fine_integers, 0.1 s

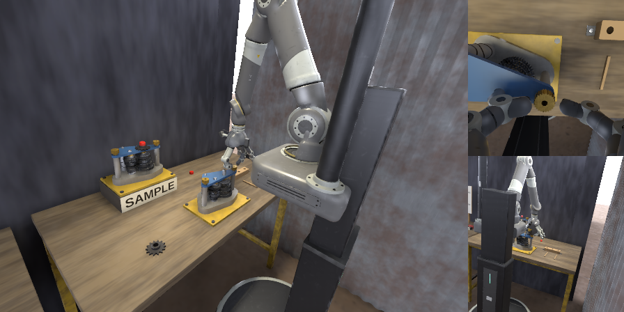R 392 -69 170, 0 0 -100, 1 -100 0, 36, tips 0 -31 158, 30 118 163, 0 28 160, -30 118 162. Base. Camera -159 665 589, 56 -74 -37, -77 -63 9
39209,-6939,16954,31393,85,-1,3558,0,-3077,15800,3034,11756,16314,0,2811,16049,-3034,11845,16222,0,0,0

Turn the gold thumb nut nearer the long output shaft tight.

39294,-6986,16941,30555,7423,-7,3586,0,-3062,15818,3034,12380,15752,0,2825,16039,-3034,12395,15716,-2,-4,-1
